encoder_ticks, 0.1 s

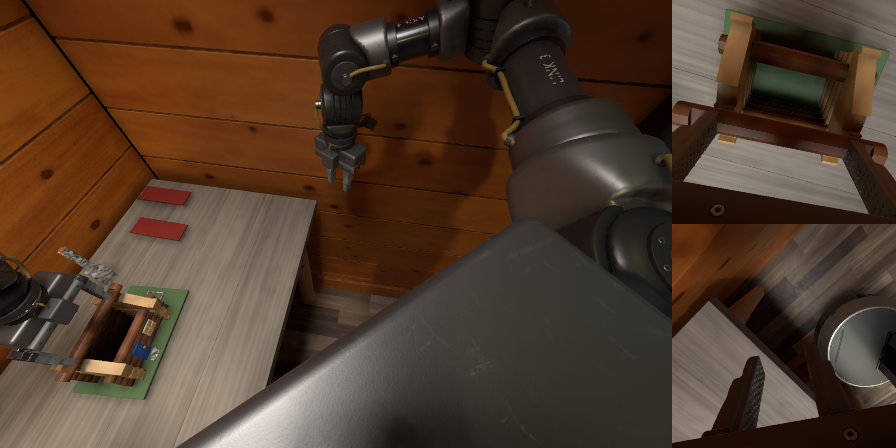R joints 103 40 -114 106 -72 6 45, 509 -298 1007, 0 0 -100, -94 -34 0, 36. L joints 100 40 -116 113 -69 1 34, 476 288 975, -1 -1 -100, 80 -60 0, 107. Torso joints 815. Base. Camera 112 -38 1500, 49 -31 -82, -53 -85 0
3225,2498,748,3252,1227,2115,2564,36,3191,2505,729,3328,1262,2055,2434,107,815,0,0,2048

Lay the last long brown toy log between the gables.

3225,2498,747,3252,1227,2115,2564,36,3190,2506,727,3299,1262,2061,2406,100,815,0,0,2048
